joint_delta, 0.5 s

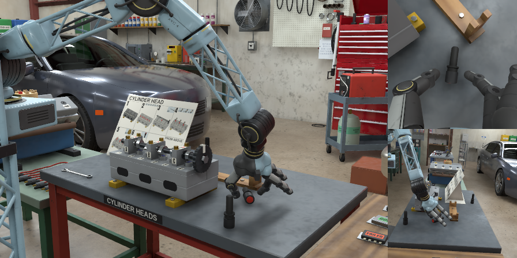R joints 75 63 7 84 35 41 -42, 433 -661 39, 44 18 -88, 51 -85 8, 56, tips 0 -41 176, 30 125 157, 0 38 178, -30 124 157. Torso joints 609. Camera -809 -1011 524, 89 39 -21, 40 -92 0

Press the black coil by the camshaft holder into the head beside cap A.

R610592579413560659398499t500500500i500499501m500500500r500500500
